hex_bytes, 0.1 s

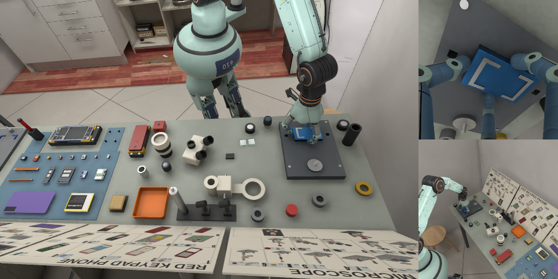R 235 658 508, 3 100 -1, 100 -3 -7, 57, tips 0 -32 145, 33 20 146, -33 20 147. Base. Camera 1514, -10 79 61, 99 13 0

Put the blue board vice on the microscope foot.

80080080080080080090E8007DF7FC81F8118037E1811803800800800
